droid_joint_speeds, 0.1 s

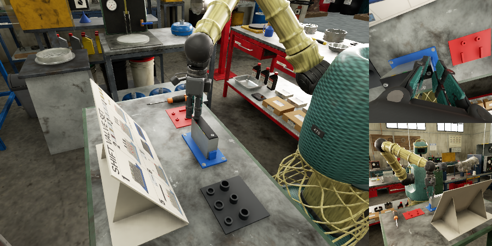R joints 148 26 38 109 -46 -64 75, 671 -118 123, 3 -2 -100, -44 -90 1, 20. Torso joints 481. Camera 876 511 554, -21 -78 -59, -97 26 1

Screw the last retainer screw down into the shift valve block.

[-0.27, 0.25, 0.44, 0.01, -0.33, -0.24, -1.87, 0.83, -0.006]
